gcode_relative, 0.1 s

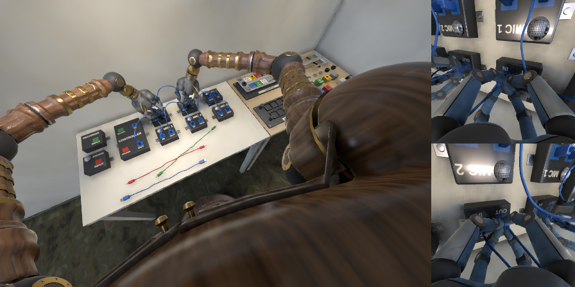R 770 -151 74, 4 40 -92, 69 65 32, 6, tips 0 -10 174, 17 -5 177, -4 15 176, -11 0 174. L 770 4 72, 1 -41 -91, -73 62 -28, 8, tips 0 11 174, 16 5 176, -3 -17 176, -11 0 174. Base. Camera 95 -30 758, 42 -22 -88, -46 -89 0

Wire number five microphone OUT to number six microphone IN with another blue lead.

T1 G91 G1 X0.1 Y-0.2 Z-2.2 A0.0 B0.0 C0.0 S0.5
T2 G91 G1 X0.1 Y0.2 Z-1.7 A0.0 B0.0 C0.0 S0.0
